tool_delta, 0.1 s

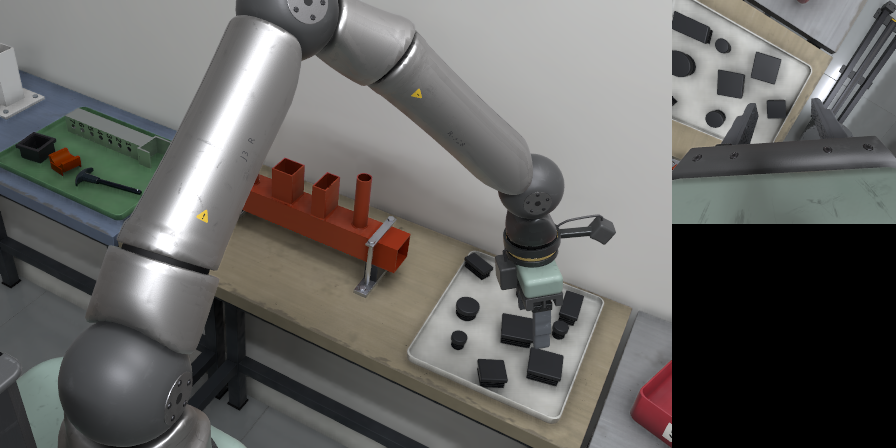R 313 734 726, 23 97 -3, 6 -5 -100, 66. Base. Camera 882, 4 63 78, 100 -6 0

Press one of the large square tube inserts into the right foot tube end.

R514485538498504517500 B500500500
